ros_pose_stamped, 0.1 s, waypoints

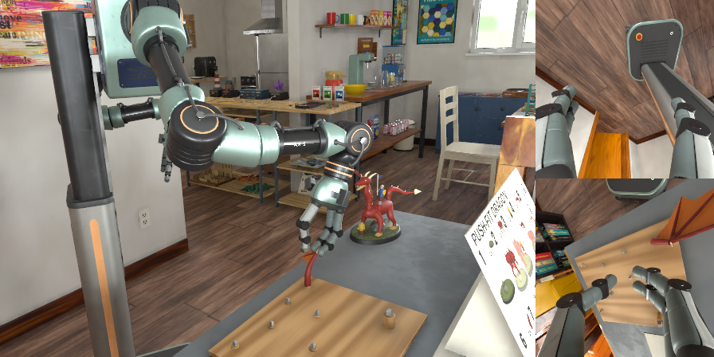R 304 -503 927, -39 -5 -92, 90 21 -40, 21, tips 0 -19 146, 12 19 147, -12 18 147. L 134 248 917, -23 -1 -97, -15 -99 5, 126, tips 0 75 145, 12 -74 147, -12 -74 147. Base. Camera -85 -1225 1323, 36 89 -29, 92 -38 -3
right_pose: {position: {x: 0.3038, y: -0.5027, z: 0.9275}, orientation: {x: -0.613, y: -0.764, z: 0.146, w: 0.141}}
right_gripper: {position: 0.0208}
right_thumb: {thumb_x: 0.0000, thumb_y: -0.0194, thumb_z: 0.1455}
right_index: {index_x: 0.0115, index_y: 0.0186, index_z: 0.1471}
right_middle: {middle_x: -0.0115, middle_y: 0.0184, middle_z: 0.1468}
left_pose: {position: {x: 0.1341, y: 0.2484, z: 0.9167}, orientation: {x: 0.990, y: -0.075, z: -0.116, w: 0.015}}
left_gripper: {position: 0.1261}
left_thumb: {thumb_x: 0.0000, thumb_y: 0.0751, thumb_z: 0.1455}
left_index: {index_x: 0.0115, index_y: -0.0740, index_z: 0.1466}
left_middle: {middle_x: -0.0115, middle_y: -0.0740, middle_z: 0.1466}
base: {forward: 0.0000, left: 0.0000, turn_left: 0.000}

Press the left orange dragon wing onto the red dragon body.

right_pose: {position: {x: 0.3249, y: -0.4804, z: 0.9325}, orientation: {x: -0.706, y: -0.675, z: 0.080, w: 0.200}}
right_gripper: {position: 0.0202}
right_thumb: {thumb_x: 0.0000, thumb_y: -0.0190, thumb_z: 0.1455}
right_index: {index_x: 0.0115, index_y: 0.0186, index_z: 0.1470}
right_middle: {middle_x: -0.0115, middle_y: 0.0177, middle_z: 0.1468}
left_pose: {position: {x: 0.1332, y: 0.2486, z: 0.9170}, orientation: {x: 0.991, y: -0.075, z: -0.113, w: 0.017}}
left_index: {index_x: 0.0115, index_y: -0.0741, index_z: 0.1465}
left_middle: {middle_x: -0.0115, middle_y: -0.0741, middle_z: 0.1465}
base: {forward: -0.0001, left: -0.0003, turn_left: 0.000}
